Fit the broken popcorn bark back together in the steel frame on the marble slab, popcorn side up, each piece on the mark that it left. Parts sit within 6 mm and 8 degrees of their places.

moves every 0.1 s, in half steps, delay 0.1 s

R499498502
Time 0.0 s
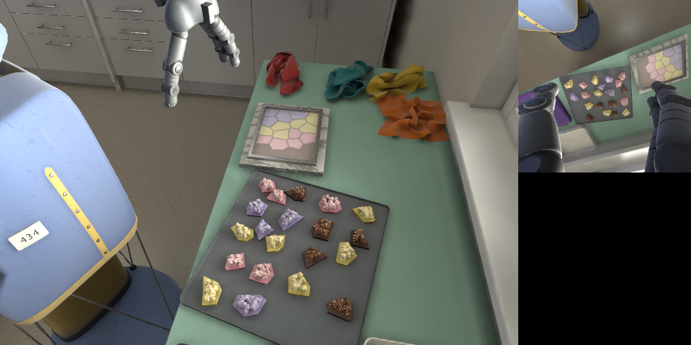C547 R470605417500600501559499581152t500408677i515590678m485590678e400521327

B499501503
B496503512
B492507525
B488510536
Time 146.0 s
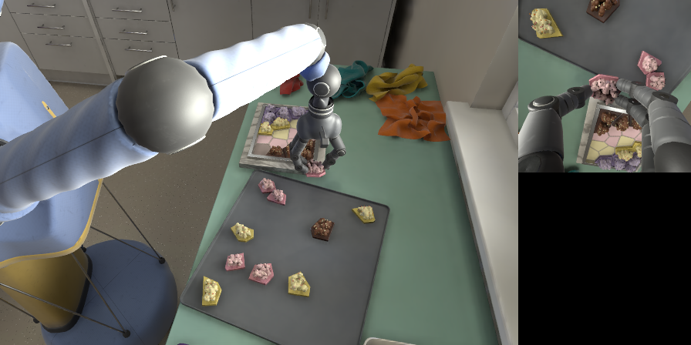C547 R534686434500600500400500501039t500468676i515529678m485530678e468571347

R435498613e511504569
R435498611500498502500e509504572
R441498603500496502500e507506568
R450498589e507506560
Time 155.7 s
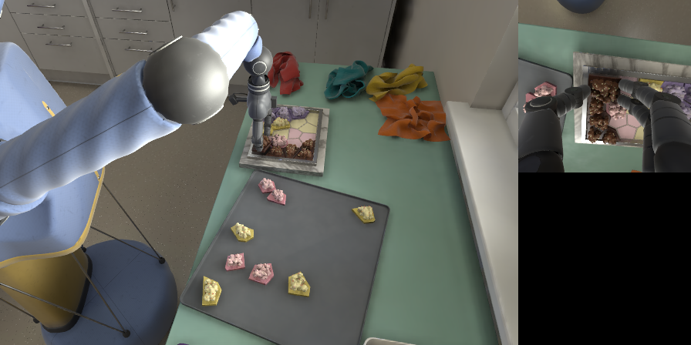C547 R498692466500600501514499599047t500464676i515533678m485534678e472574365

R497516503
R498518500
R498514500
R499508502t500506499i500496499m500495499
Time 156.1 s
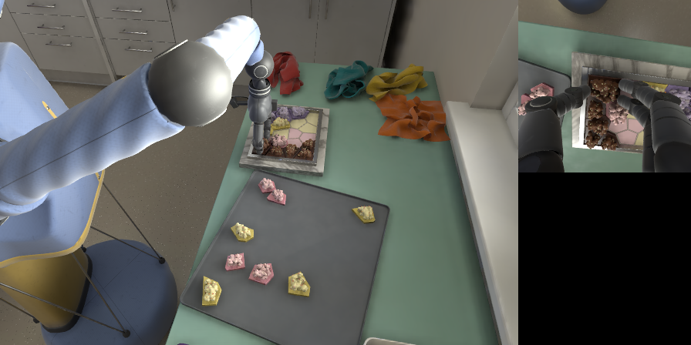C547 R498696466499600500513500599047t500464676i515533678m485534678e474576365

Rt500502500i500499500m500498500
R498498500t500499500i500501500m500501500
R498490500t500498500i500503500m500502500
R498482500m500502500
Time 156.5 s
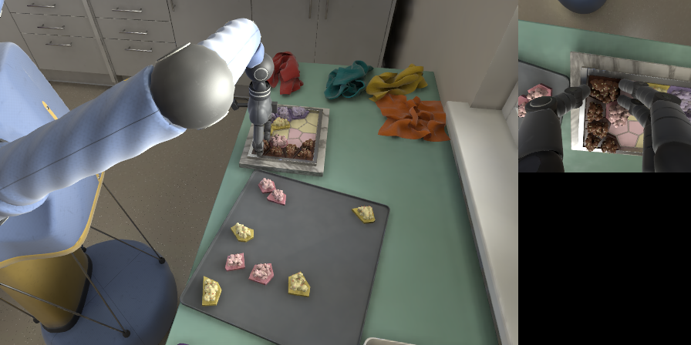C547 R498697466499600500513500599049t500463677i515534678m485535678e474577365

R498468499
R496458491500502500500i500501500m500501500e487476491
R493468473498508500500i500501500
R490484451498514500500
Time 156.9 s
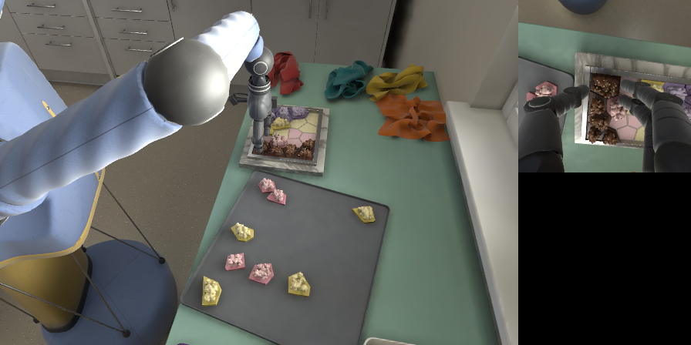C547 R498691465499600500513500599052t500462676i515536678m485537678e472573364

R487494423500522500500t500499500
R483496397500528500500e487506398
R479498380500532500500e480506384
R479498371498534500500e473510375
